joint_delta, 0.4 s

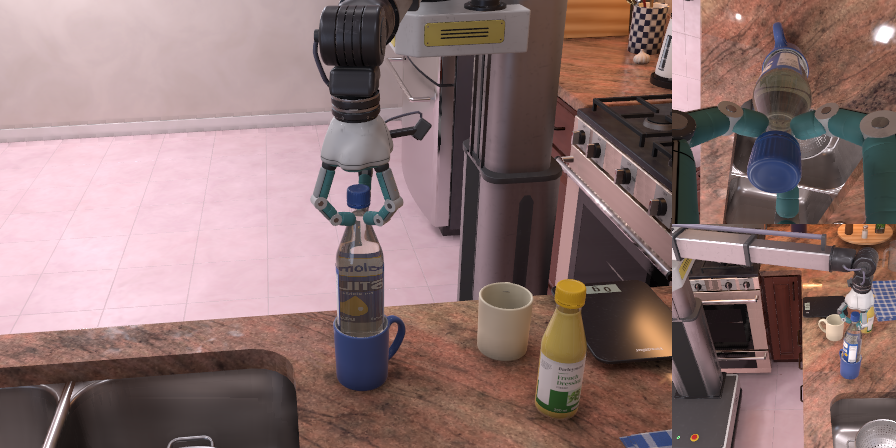R joints -73 247 247 1 -92 -1, 311 886 259, -2 -4 -100, 27 96 -4, 19, tips 0 -22 132, 14 6 131, -11 11 132. Torso joints 941. Camera 409 1770 694, -7 -89 -44, -100 9 -3

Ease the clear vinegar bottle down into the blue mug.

R500500500500500500485t500518487i478487478m521484475 T452
